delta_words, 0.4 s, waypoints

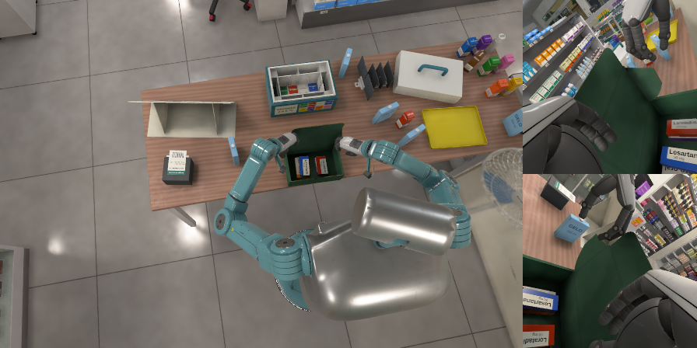R 331 1253 486, 1 99 16, -81 -8 57, 20, tips 15 29 124, 21 65 125, 4 64 125. L 112 1253 489, 12 99 2, -65 9 -76, 48, tips 15 -15 124, 21 -78 125, 4 -79 125. Base. Camera 2278, 0 96 30, 100 0 0

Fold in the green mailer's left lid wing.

R left 2 down 23 near 17 tipnear 3 cw 14 tipleft 4 close 1t500500500i501499499m500500500 L left 15 up 20 away 20 tipaway 5 cw 25 tipleft 1 open 1t500500500i500500500m500500500 B500500500
